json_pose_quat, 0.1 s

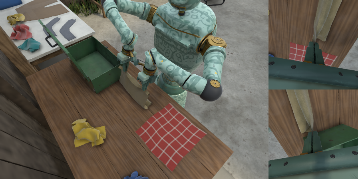R 468 -68 174, 22 0 -98, 98 0 22, 2. L 469 120 171, 22 1 -98, -98 -1 -22, 2. Base. Camera 826 497 863, -36 -47 -81, -78 62 -2
{"right": {"position": [0.468, -0.068, 0.174], "rotation": [0.079, 0.704, 0.701, 0.079], "gripper": 0.002}, "left": {"position": [0.469, 0.120, 0.171], "rotation": [0.080, -0.705, 0.700, -0.074], "gripper": 0.002}, "base": [0.000, 0.000, 0.000]}

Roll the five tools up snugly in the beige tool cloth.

{"right": {"position": [0.439, -0.068, 0.162], "rotation": [0.085, 0.703, 0.701, 0.085], "gripper": 0.001}, "left": {"position": [0.440, 0.120, 0.161], "rotation": [0.086, -0.705, 0.700, -0.079], "gripper": 0.001}}
